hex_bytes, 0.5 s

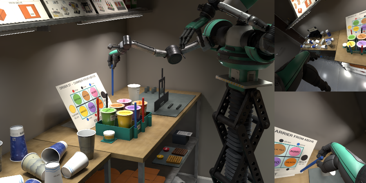R -156 428 2162, -12 98 16, -56 -20 80, 4, tips 16 41 122, 24 60 124, 6 60 125, -10 40 65, -22 39 58. L 256 225 1649, 0 100 0, 94 0 35, 96, tips 15 12 123, 21 -106 124, 4 -106 125, -13 -107 122, -28 -104 102. Base. Camera 754, 0 26 97, 100 1 0

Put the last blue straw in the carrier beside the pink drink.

9344FF9E1807811805FFF800800800800800800800800800800800800800800800800800800800800800000800800800800800800800800800800800800800800800800800800
